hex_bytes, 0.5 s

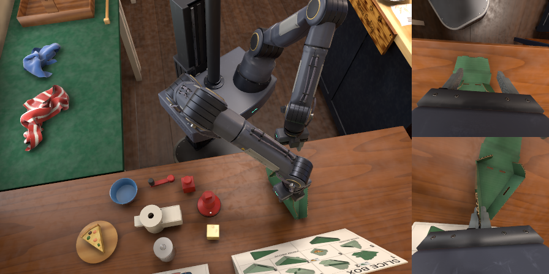R 250 998 348, 9 99 5, 89 -10 45, 3. L 285 1047 549, 3 100 -9, 99 -2 14, 79. Base. Camera 1116, -3 86 50, 100 3 0

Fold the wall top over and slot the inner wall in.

7FD800802800800800FFFA128509A97E588080917A800800800
